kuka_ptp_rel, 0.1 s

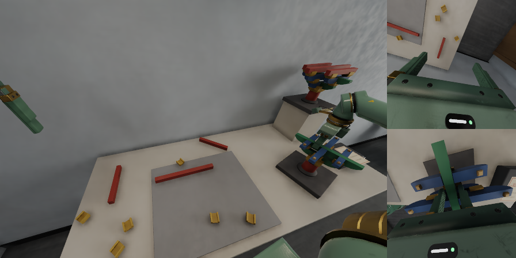R joints 113 93 -113 63 -118 99 -69, 307 -725 184, 1 -1 -100, 15 -99 1, 32. L joints 141 41 -115 90 162 -119 84, 471 249 440, 0 0 -100, 0 100 0, 110. Torso joints 354. Base. Head -23 38. Camera 140 -34 603, 73 -31 -62, -39 -92 0

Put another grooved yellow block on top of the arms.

R: PTP_REL {A1 0.34, A2 -0.09, A3 1.66, A4 -0.14, A5 -2.02, A6 2.47, A7 -1.16}
L: PTP_REL {A1 -0.03, A2 -0.04, A3 0.00, A4 -0.06, A5 0.00, A6 0.00, A7 -0.02}
